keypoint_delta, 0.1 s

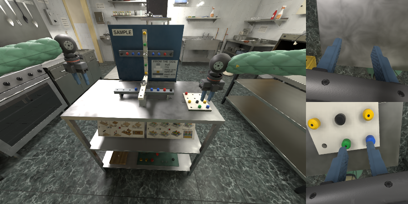R 316 355 497, 0 100 1, 100 0 3, 32. L -436 288 579, 0 100 0, 99 0 -15, 50. Camera 430, 0 60 80, 100 0 0

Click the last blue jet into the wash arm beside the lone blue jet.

R522524493501500503501500497 L500499500
